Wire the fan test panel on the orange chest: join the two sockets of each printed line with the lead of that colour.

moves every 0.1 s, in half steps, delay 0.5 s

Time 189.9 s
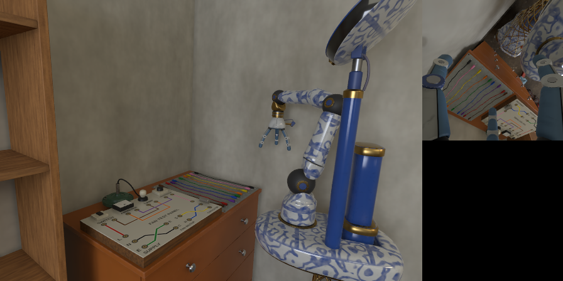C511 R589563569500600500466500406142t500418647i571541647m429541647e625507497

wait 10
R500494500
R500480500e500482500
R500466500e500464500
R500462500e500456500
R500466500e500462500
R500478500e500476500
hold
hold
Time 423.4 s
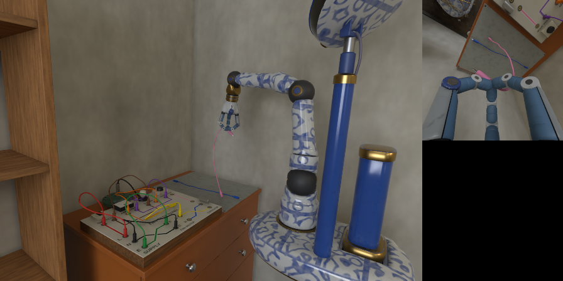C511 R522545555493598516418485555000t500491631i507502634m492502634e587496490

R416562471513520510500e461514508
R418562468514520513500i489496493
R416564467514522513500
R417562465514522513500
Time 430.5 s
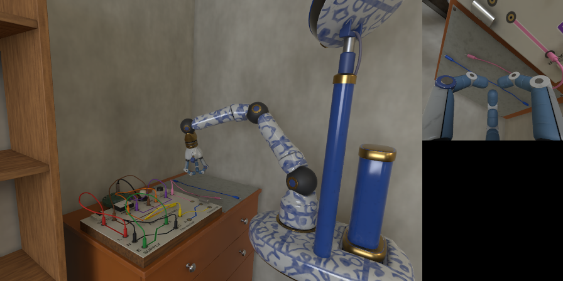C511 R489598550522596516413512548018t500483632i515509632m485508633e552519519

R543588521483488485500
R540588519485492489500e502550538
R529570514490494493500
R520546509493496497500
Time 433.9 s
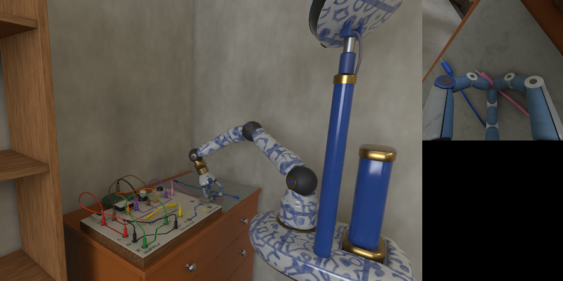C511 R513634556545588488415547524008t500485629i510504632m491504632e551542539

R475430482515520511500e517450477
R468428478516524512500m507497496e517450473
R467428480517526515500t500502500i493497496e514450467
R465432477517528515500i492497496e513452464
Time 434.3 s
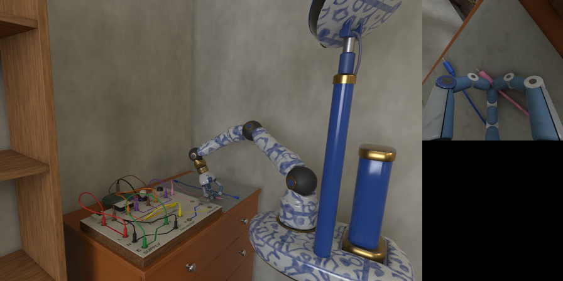C511 R512632556545589488415547524006t500486629i509504631m492503631e551541538

R465440477516528517500m508497495
R461458479515528516500t500502500
R459472478514528518500t500502500i492497495
R457482479514528518500m509497495
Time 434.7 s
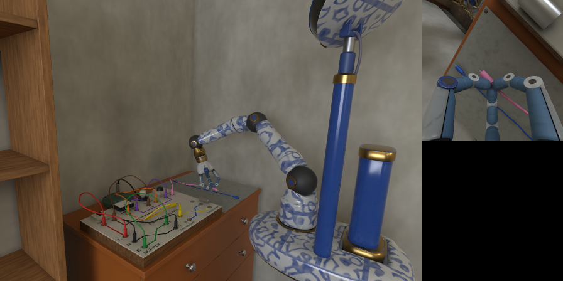C511 R507617553536593492417535542005t500487630i509504632m492503632e555530533

R457490479512530517500
R457494479509530518500t500501500
R458494478510528520500i491497494
R460494477512526521500m509498494
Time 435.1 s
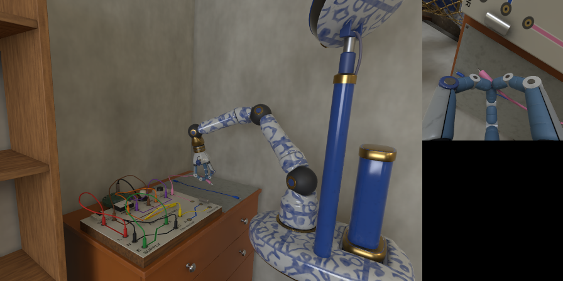C511 R498605548523597498425519563003t500489629i509503632m491502632e557521525

R463496476514524522500
R472498475518522522500t500501500
R482498474523516522500e513468458
R495502473528510520500e517466450
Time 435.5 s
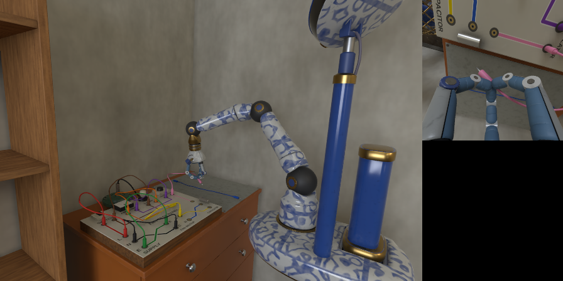C511 R488603543510599504439503579002t500490629i509502633m492502633e556517520

R504506473531504519500
R508506473532502517500
R512506475533500515500
R512506475533500515500
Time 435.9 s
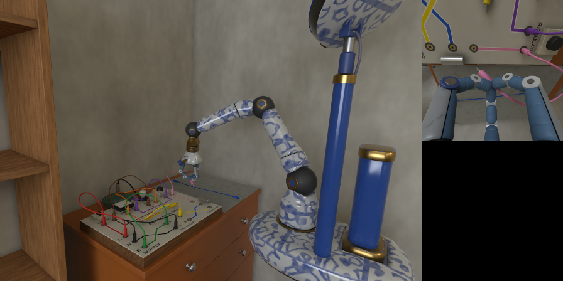C511 R480603538495599516455484588002t500490629i509502633m492502633e556512513

R513508473533500515500
R512518475532500513500
R509526480529502514500
R504530486521500512500
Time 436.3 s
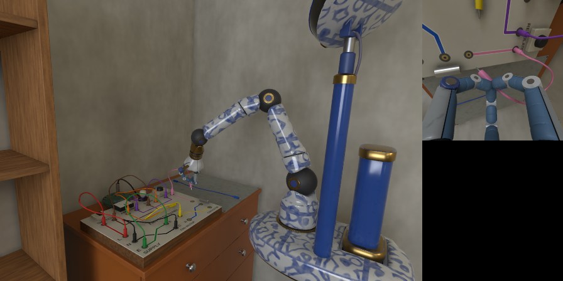C511 R480604533483590539462457582002t500490629i509502633m492502633e559505501

R502530492514500507500
R501518498507500503500
R500506500
hold
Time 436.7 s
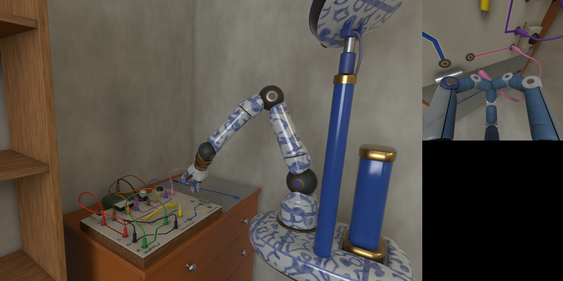C511 R482606528474576559468435569002t500490629i509502633m492502633e558502490

hold
hold
hold
hold
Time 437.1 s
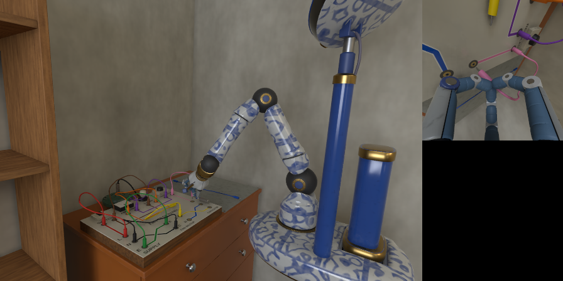C511 R482611527470569566471427563002t500490629i509502633m492502633e552504489

hold
hold
hold
hold
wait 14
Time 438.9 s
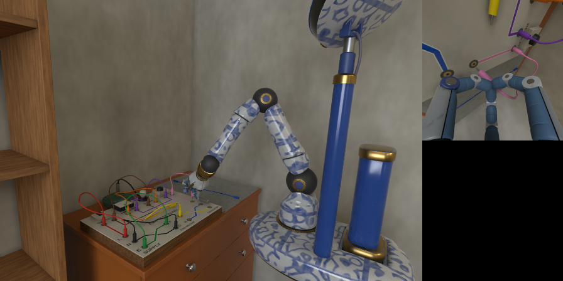C511 R483611527470569566471428563002t500490629i509502633m492502633e552504489

R499510497
R498518499501502498500
R499518506
R502514510
R503510508
R501508503
Rt500501500
hold
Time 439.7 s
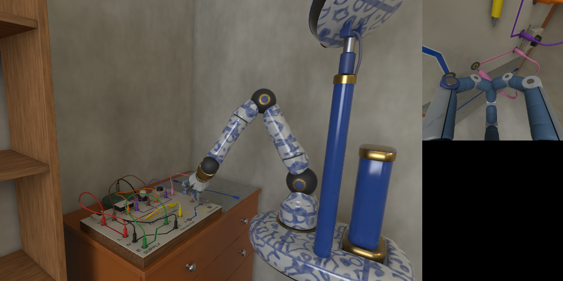C511 R482613527470569566471427563002t500490629i509502633m492502633e550506490

hold
R503504495t500504499i487495491m513495491
R503506488497500501500t500505498i485494489m515494489
R502512490t500505497m516493488
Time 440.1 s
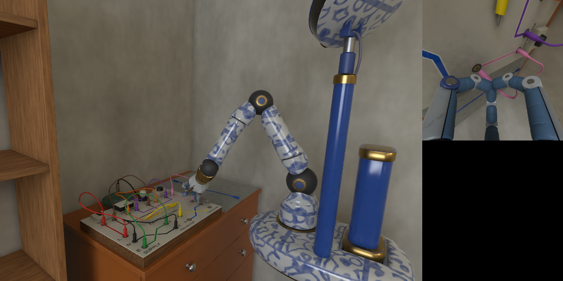C511 R483615529471569566471427563002t500491629i509502633m492502633e548507491

R503518495t500505497i484493488
R501520498
R501522498
R500520500
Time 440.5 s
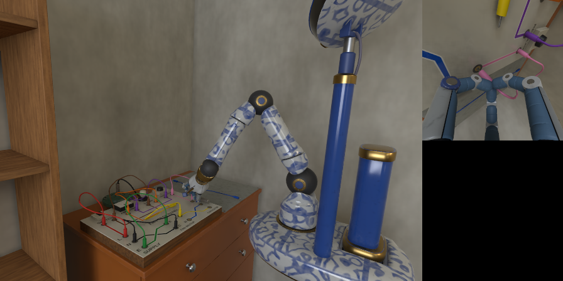C511 R483616528470569566472427563001t500491629i508503633m492502633e548507491

Rt500505497
hold
hold
R499504502t500503498i486493489m515493489
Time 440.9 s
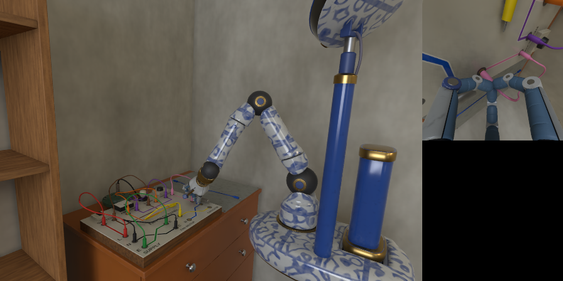C511 R483618527470569566472428563001t500493629i508503633m492503633e547507491

R500496500t500498500i493497494m507497494
R502492496t500492502i503503498m497503498
R506486492t500491503i506505500m494506500
R509474480i507506500m493506500
R515462467i505503501
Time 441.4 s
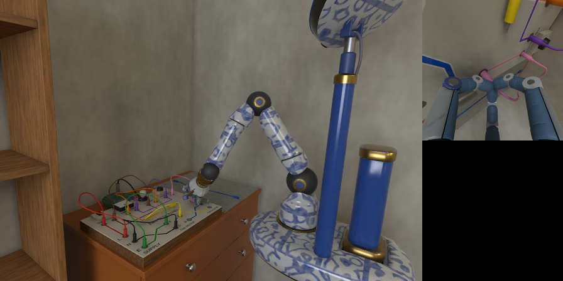C511 R483618527470569566472428563001t500493630i508504633m492504633e546508491

R522444453i502501500m498501500
R529432448497500496500
R530442465488500488500
R526460492478502481500
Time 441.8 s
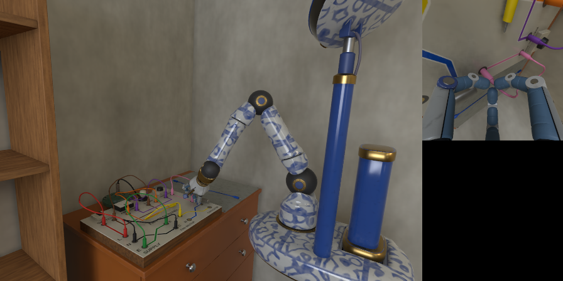C511 R484616525470569566472428563012t500485632i512506632m489507632e548507490

R519478516473502478500
R516484523469500476500
R515488525468500478500
R514490527470502479500
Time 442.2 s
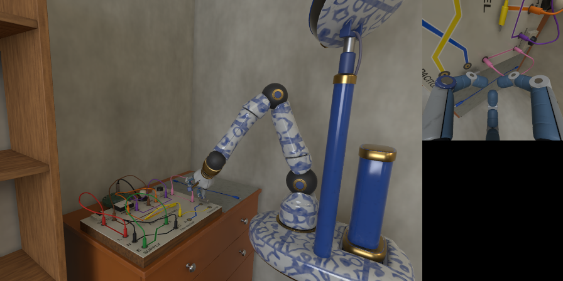C511 R489604515471571564470430565018t500483633i515508632m485509632e559500483

R514490527471500477500
R517490526469500476500
R520490527469500476500
R523492531471496477500e487516551
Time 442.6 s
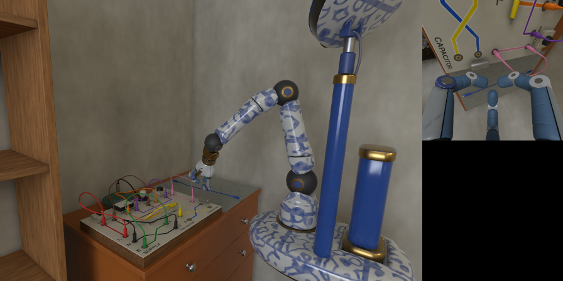C511 R494599517485587547460451577018t500483633i515508632m485509632e569497482

R529496541473490478500
R539500554475486479500
R548504563475480482500
R552506567476476484500
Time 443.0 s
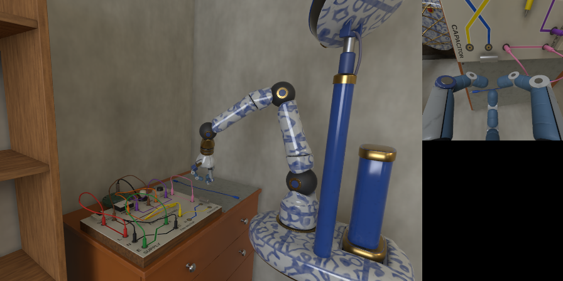C511 R498597522500597526455477586018t500483633i515508632m485509632e568498488

R556506569477476487500
R556508569477476487500
R555514571476476486500
R554524568475476488500
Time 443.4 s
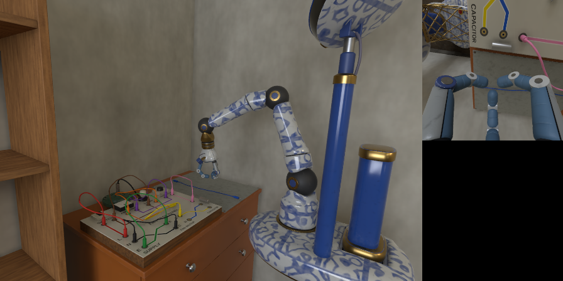C511 R506597532515599506446503584018t500483633i515508632m485509632e566502499

R549552561477482489500
R541578553481488489500e492558574
R534590545485490490500
R529588536486494493500
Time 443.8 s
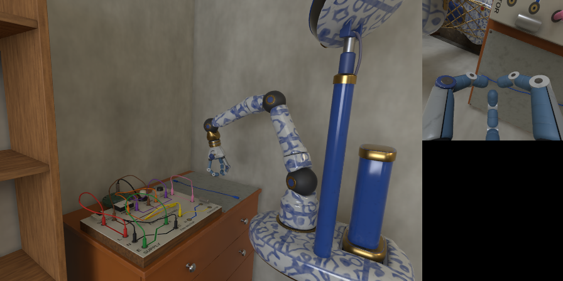C511 R519598546525597492433523570018t500483633i515508632m485509632e566506510

R521570526489496495500
R514548518495498496500
R506524507
R502506501500500500500
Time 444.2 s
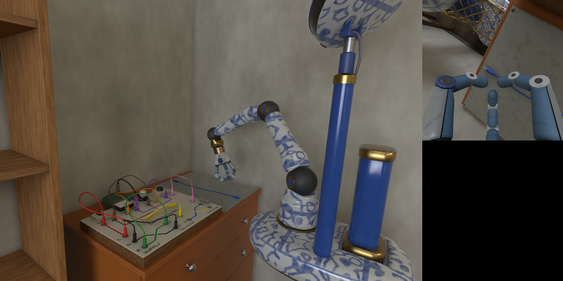C511 R529611559534591478427541556018t500483633i515508632m485509632e565517525

hold
hold
R510512494502498501500
R520524485
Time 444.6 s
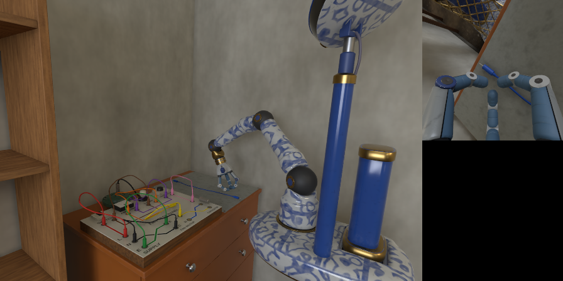C511 R534625564539588473428547550018t500483633i515508632m485509632e563528535

R523532484
R519536489500498500500
R510532494
R502524496
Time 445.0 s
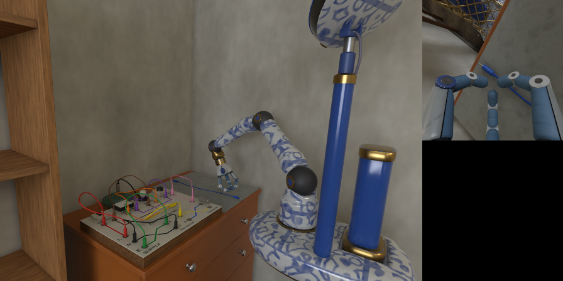C511 R534625564538588473428547550018t500483633i515508632m485509632e562529536

R498512499
Rt500504501i496498501m504498501
hold
R500510500i496498501m504498501
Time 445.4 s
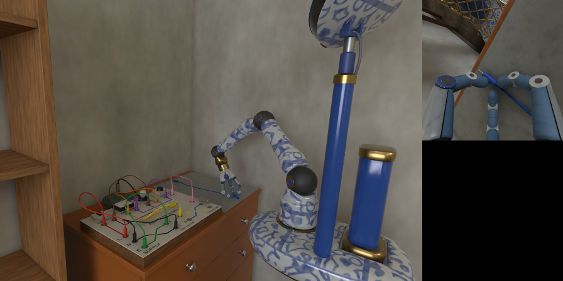C511 R539633561539588474427547549018t500483633i515508632m485509632e564529536

Ri495498500m505498500
Ri499500500m501500500
Rt500499501i498500499m501500499
Rt500501499i496498497m504498497
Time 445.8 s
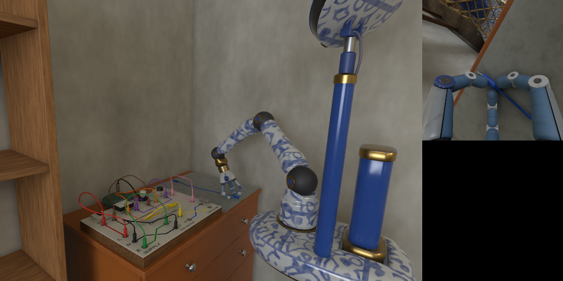C511 R539634561539588474427547549015t500482632i513507633m487507633e563529537

Rt500503499i494497496m506497496
hold
Ri493498496
Rt500505499i493497496m507497496
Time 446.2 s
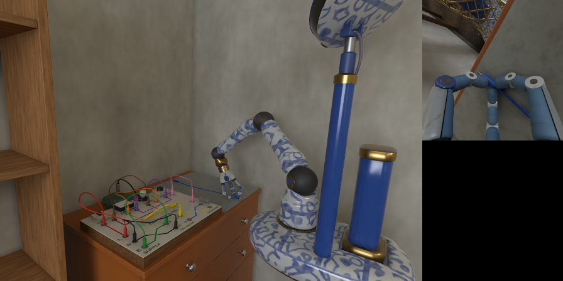C511 R539634561539588474427547549012t500483632i511506634m489506634e563529536

Ri492497495m508497495
hold
hold
hold
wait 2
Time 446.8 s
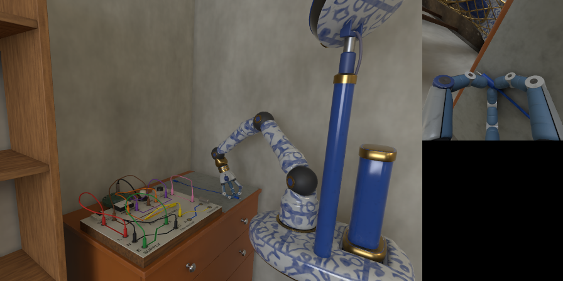C511 R539634561539588474427547549012t500482631i511505633m489505633e563530537

hold
hold
hold
hold
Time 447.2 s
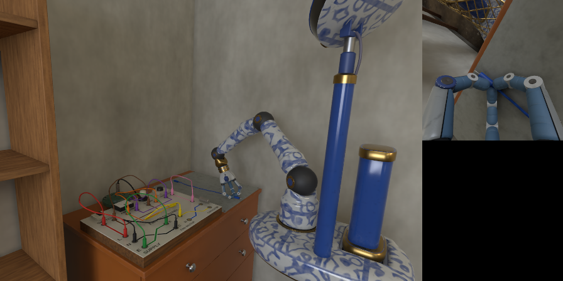C511 R538634561539588474427547550007t500486628i509504632m491504632e563530537

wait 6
R500480500502500501500
R501450498e518470482
R504416497505500504500t500502501i493498496m507497496e529450467
R506396496506500510500t500502500e537434451
R505388494510498511500i492497496e537430440
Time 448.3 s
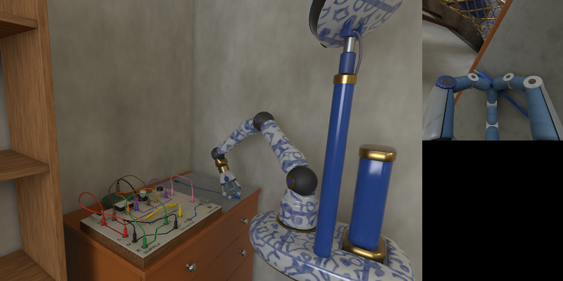C511 R539634561539588474427547549006t500487628i509503631m491504631e563530537

R506388492510498511500t500502499i492497495m508497495
R505388494510500511500t500502500
R507390494510500511500i492497495m508497495
R507390494508500511500t500502500
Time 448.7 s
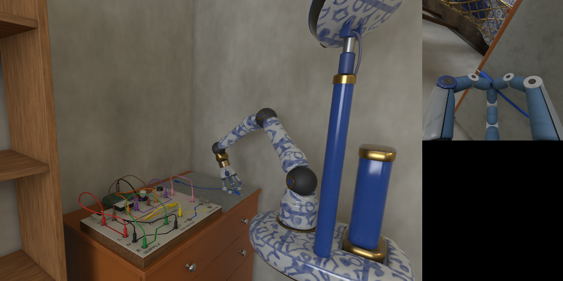C511 R539624561537590476426544550005t500487630i509503632m491504632e567523532

R505388494508500511500i491498495m509497495
R505388494510500511500
R504390495512500512500i491498494
R492396503511500514500t500501500
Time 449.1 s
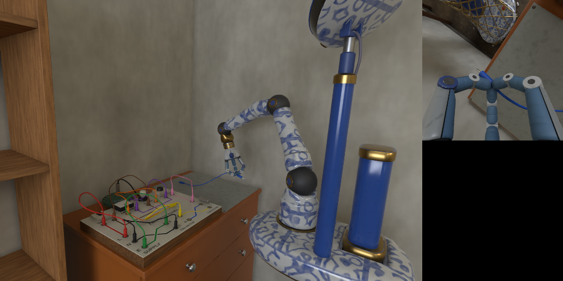C511 R540600560529594484422533553004t500488629i509503632m492503632e575508518

R479402512515500516500
R459418525517498519500
R444440533518498522500i490497494m509497494
R433464543518500522500
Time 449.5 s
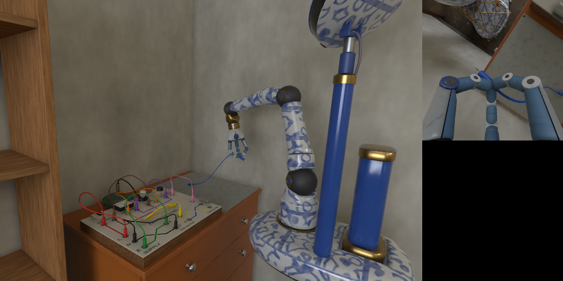C511 R541575558520598492419521555002t500490629i509502633m492502633e580500502

R427482547519500520500
R424488548519498520500e490512531
R425492546518498522500t500502500e490512531
R425492546518500522500m510497494e487512527
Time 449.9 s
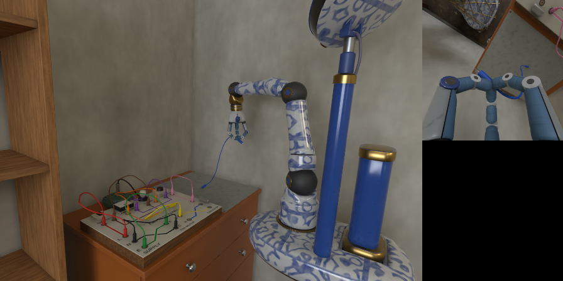C511 R536553561507600504417504556002t500490629i509502633m492502633e581497495

R428488543519500520500
R456468528515498516500
R489444510510498511500i490497493
R514428493m510497493
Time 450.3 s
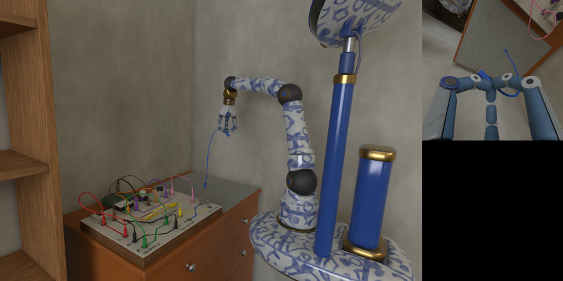C511 R520547571492598517417484554002t500490629i508502633m492502633e579499501

R535426481500500500500
R557444469494502490500
R574470462488502483500
R574510462487500485500
